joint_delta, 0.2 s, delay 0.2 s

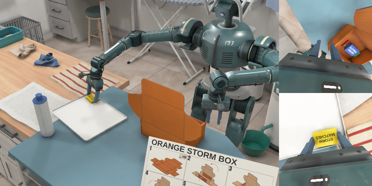R joints 75 62 -82 63 -98 66 -164, 567 -524 20, 29 -7 -96, -24 -97 0, 73. L joints 110 39 -104 86 -75 89 -109, 517 212 172, 0 -1 -100, 45 -89 1, 32. Torso joints 479. Base. Camera 1574 720 1086, -63 -55 -55, -64 77 -4

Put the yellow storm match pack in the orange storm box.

R537511491523502531510497 L500501500501500500500500 B500500500
